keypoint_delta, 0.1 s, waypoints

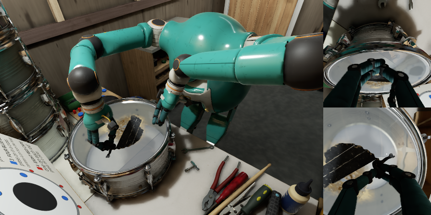R -213 458 391, 1 100 -1, -63 0 -78, 8, tips 0 -9 147, 12 17 148, -12 17 147. L -50 464 478, -43 90 -7, 2 -7 -100, 0, tips 0 -5 139, 12 9 138, -12 2 143. Base. Camera 1378, -5 64 77, 100 7 0

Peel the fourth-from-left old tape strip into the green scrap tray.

R499504499495500497505500509t500530481i500472487m500475488 L500515497504503502504502502t500510507i500487509m500494503 B500500500
